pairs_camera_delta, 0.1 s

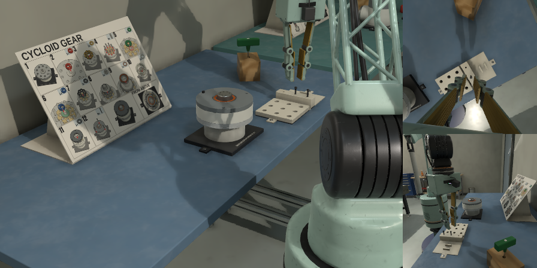R 283 -186 1630, 1 90 43, 95 -14 27, 24. Base. Camera 653, -2 -90 -44

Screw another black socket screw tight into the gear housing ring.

position x=+4 y=+5 z=+6 rotation rx=+0.6 ry=-0.8 rz=-0.9 | base forward=+0 left=+0 turn_left=+0.0
